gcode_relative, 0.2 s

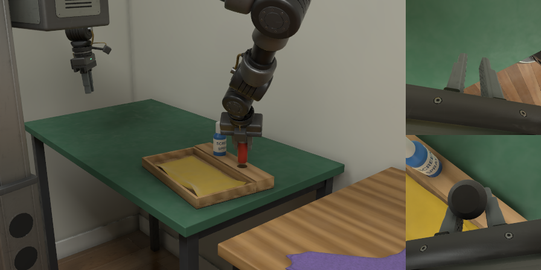R 442 -346 99, 50 29 -82, 50 -87 0, 27. L 403 296 177, 5 -7 -100, -82 -57 0, 20. Base. Camera -605 -1078 553, 73 61 -32, 64 -77 -1

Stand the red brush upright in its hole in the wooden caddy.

T1 G91 G1 X-0.1 Y-0.1 Z-2.5 A0.0 B0.0 C0.0 S21.0
